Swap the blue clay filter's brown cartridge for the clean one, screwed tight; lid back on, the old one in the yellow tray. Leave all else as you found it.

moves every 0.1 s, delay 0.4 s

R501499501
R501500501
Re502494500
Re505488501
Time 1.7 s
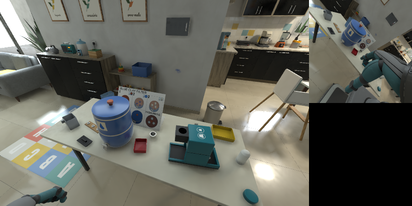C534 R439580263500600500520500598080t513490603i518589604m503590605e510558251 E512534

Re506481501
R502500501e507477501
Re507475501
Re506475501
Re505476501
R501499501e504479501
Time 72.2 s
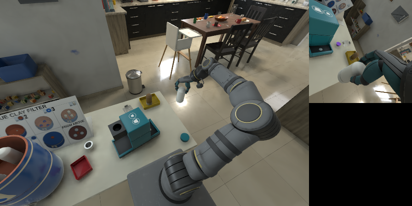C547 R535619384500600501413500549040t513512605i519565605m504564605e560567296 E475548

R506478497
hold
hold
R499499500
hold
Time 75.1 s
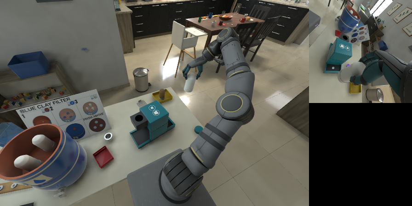C547 R542595380500600500400500506039t514512605i519565605m503564605e555572309 E475548

B496572501
B496574501
B496575500
B496576500
B496576500
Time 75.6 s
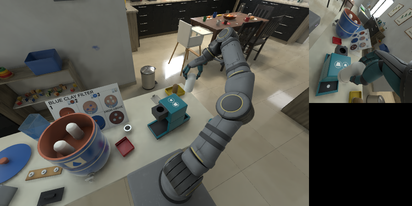C547 R542595380500600500400500506039t514512605i519565605m503564605e556572309 E475548

Rt501531491 B496576500
B496576501
B496575501
B497573500
B497570500
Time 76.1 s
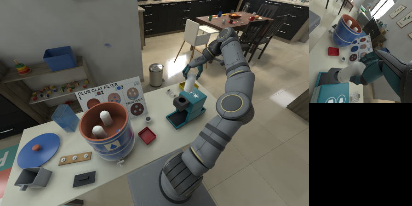C547 R542595380500600500400500506039t514512605i519565605m503564605e556572309 E475548

B496568500
B496565500
R500499500 B497562500
B497558501
B497554501
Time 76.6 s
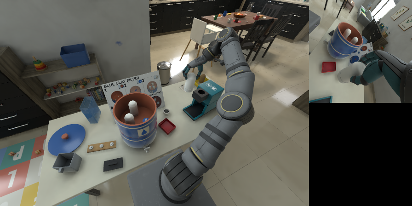C547 R542595380500600500400500506039t513513604i519565605m503564605e556572309 E475548

B498550500
B498545500
B498540500
B498535500
B499530500
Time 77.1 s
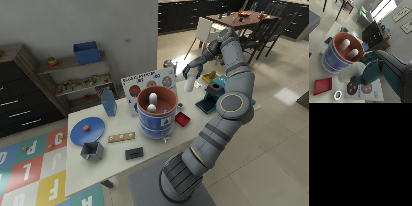C547 R542594381501600500400501506039t513513604i519565605m503564605e556572309 E475548

B499524500
B499518500
B499512500
B499506500
hold
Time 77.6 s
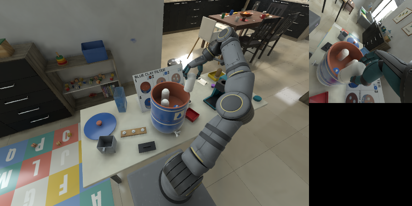C547 R542594381501600500400501506039t513513604i519565605m503564605e556572309 E475548

hold
hold
hold
R492514499500496500500
R485530498500492500500
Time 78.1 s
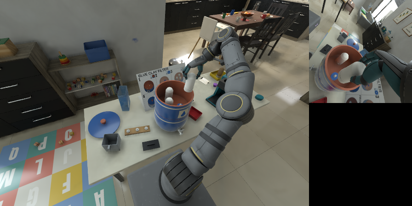C547 R542594381500600500400500506039t513513604i519565605m503564605e556572309 E475548

R482547498500488500500
R484554498500487500500
R491554499500486500500
R495549500500485500500
R498539500500486500500
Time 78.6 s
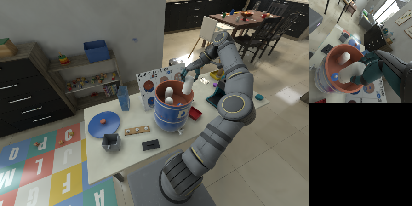C547 R539601380500600500400500500039t513513604i519565605m503564605e557572308 E475548

R499528500500488500500
R500516500500492500500
hold
hold
hold
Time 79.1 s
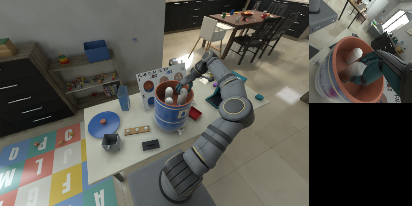C547 R536622380500600500402500479039t513513604i519565605m503564605e560578310 E475548

hold
R500500500
R500501499
R500503499
R500504500
R499506500
R499506500
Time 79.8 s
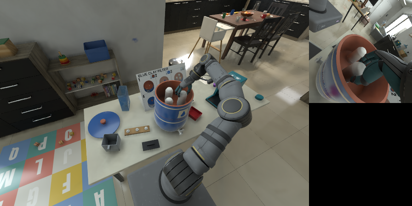C547 R536625380500600500403500474039t513513604i519565605m503564605e560580312 E475548

R500507500
R500506500
R500506500
R500506500
R500499500
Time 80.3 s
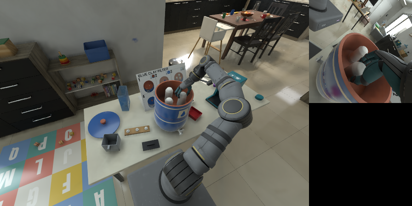C547 R536627380500600500403500474039t513513604i519565605m503564605e561580311 E475548

hold
hold
hold
Rt504530491i498479495
hold
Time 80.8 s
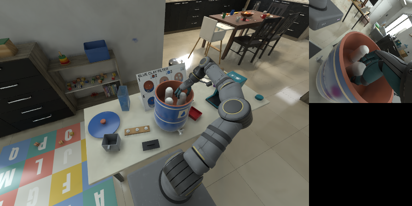C547 R536628380500600500403500475039t512513604i519565605m503565605e561581311 E475548

hold
R500500500500506500500
R500501500500515500500
R500501500500531500500
R500501500500547500500
R500501500500559500500
R500501500500564500500
